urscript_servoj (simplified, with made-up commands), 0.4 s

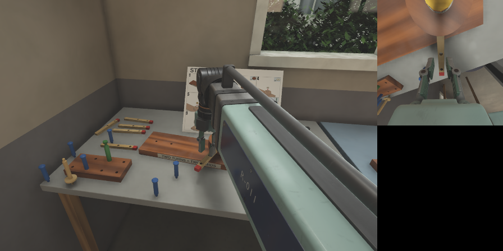R joints 73 92 43 47 0 -92 44, 212 -524 99, 0 0 -100, -90 45 0, 27. Torso joints 558. Base. Camera 192 23 494, 13 -86 -49, -99 -15 0
servoj([1.2704, 1.6056, 0.043, 0.047, 0.0004, -1.6077, 0.7625])
rq_move(182)
set_torso([0.558])
set_base([0.000, 0.000, 0.0000])

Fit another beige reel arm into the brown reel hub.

servoj([1.1743, 1.6391, 0.081, 0.085, -0.0003, -1.6401, 0.5813])
rq_move(175)
